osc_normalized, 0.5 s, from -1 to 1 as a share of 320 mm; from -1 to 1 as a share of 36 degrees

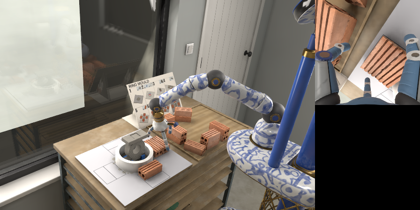R 518 288 75, 0 -32 -95, 0 95 -32, 142, tips 0 -54 147, 81 47 141, -81 46 141. Base. Camera -385 1295 984, 62 -64 -46, -69 -72 7

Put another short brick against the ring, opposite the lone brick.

[0.061, -0.264, 0.194, -0.041, -0.004, 0.146, -1.00, 0.000, 0.000, 0.000, 0.000, 0.000, 0.000, 0.000, 0.000, 0.000, 0.000, 0.000, 0.000]
